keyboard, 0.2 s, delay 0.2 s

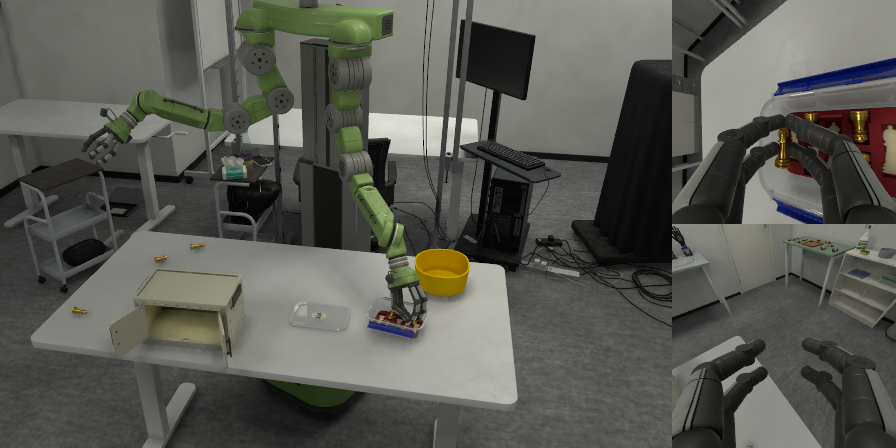R -803 727 1884, -64 54 -55, -65 0 76, 40, tips 18 -28 147, 18 28 146, -18 28 147, -18 -28 146. L 226 1074 1462, 24 79 -57, -79 50 35, 0, tips 18 8 146, 18 -6 146, -18 -12 147, -18 11 147. Base. Camera 1130, 0 46 89, 100 0 0

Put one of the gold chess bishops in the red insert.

L> d1 f1 w1
